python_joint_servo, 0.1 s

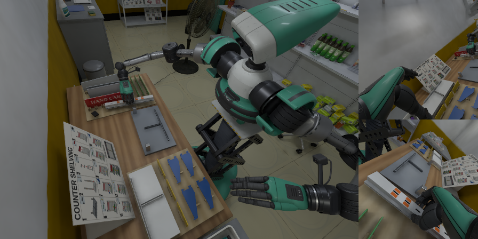R joints 63 61 -72 46 123 -83 -112, 464 -478 800, 0 0 -100, 6 100 0, 20, tips 17 30 124, 21 65 126, 4 64 125, -12 63 122, -28 61 109. L joints 115 138 -94 136 135 -55 -41, 304 345 1097, 35 -40 -85, -75 43 -51, 96, tips 15 12 123, 21 -106 124, 4 -106 125, -13 -107 122, -28 -104 102. Torso joints 265. Base. Camera 601 387 1582, -35 -56 -75, -89 44 9
right.servo_j([1.102, 1.066, -1.254, 0.801, 2.139, -1.452, -1.957])
right.gripper.move(0.020)
right.move_thumb(0.017, 0.030, 0.124)
right.move_index(0.021, 0.065, 0.126)
right.move_middle(0.004, 0.064, 0.125)
right.move_ring(-0.012, 0.063, 0.122)
right.move_little(-0.028, 0.061, 0.109)
left.servo_j([1.999, 2.415, -1.637, 2.370, 2.350, -0.962, -0.717])
left.gripper.move(0.096)
left.move_thumb(0.015, 0.012, 0.123)
left.move_index(0.021, -0.106, 0.124)
left.move_middle(0.004, -0.106, 0.125)
left.move_ring(-0.013, -0.107, 0.122)
left.move_little(-0.028, -0.104, 0.102)
torso.move(0.265)
base.move(0.000, 0.000, 0.000)

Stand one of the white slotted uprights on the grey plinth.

right.servo_j([1.103, 1.204, -1.214, 1.062, 2.147, -1.396, -1.844])
right.gripper.move(0.005)
right.move_thumb(0.019, 0.064, 0.109)
right.move_index(0.020, 0.045, 0.118)
right.move_middle(0.004, 0.054, 0.121)
right.move_ring(-0.013, 0.059, 0.120)
left.servo_j([1.999, 2.417, -1.638, 2.370, 2.350, -0.964, -0.720])
